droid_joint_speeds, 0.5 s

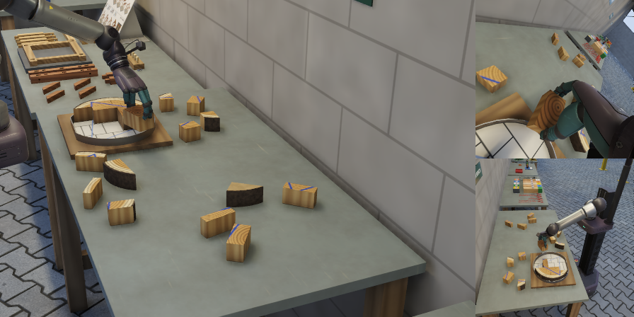R joints -58 63 -55 85 13 59 98, 559 94 134, 1 -1 -100, 7 -100 2, 81, tips 15 -1 125, 23 95 126, 6 95 125, -10 43 56, -22 41 51. Torso joints 770. Base. Camera -391 -1579 892, 56 70 -44, 78 -62 1

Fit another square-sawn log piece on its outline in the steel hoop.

[0.03, 0.25, 0.09, -0.81, 0.21, 0.87, 0.72, 0.31, 0.000, 0.000, 0.000, 0.000, 0.000, 0.000, 0.000, 0.000, 0.000, 0.000, 0.000, 0.000, 0.000, 0.000, 0.000, 0.000, 0.000, 0.000, 0.000]
